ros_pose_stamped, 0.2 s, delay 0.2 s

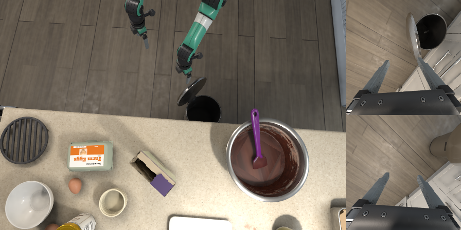R 274 15 713, 0 0 -100, 0 100 0, 80. L 183 282 660, 0 0 -100, 0 100 0, 80. Base. Camera 457 616 1679, -11 -17 -98, -85 52 0
right_pose: {position: {x: 0.2742, y: 0.0146, z: 0.7126}, orientation: {x: 0.000, y: -1.000, z: -0.001, w: 0.001}}
right_gripper: {position: 0.0800}
left_pose: {position: {x: 0.1830, y: 0.2820, z: 0.6600}, orientation: {x: 0.000, y: -1.000, z: -0.002, w: 0.000}}
left_gripper: {position: 0.0800}
base: {forward: 0.0000, left: 0.0000, turn_left: 0.000}

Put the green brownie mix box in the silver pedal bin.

right_pose: {position: {x: 0.2749, y: 0.0141, z: 0.7126}, orientation: {x: 0.000, y: -1.000, z: 0.000, w: 0.000}}
left_pose: {position: {x: 0.1838, y: 0.2815, z: 0.6601}, orientation: {x: 0.000, y: -1.000, z: -0.001, w: -0.001}}
base: {forward: 0.0136, left: 0.0555, turn_left: -0.201}
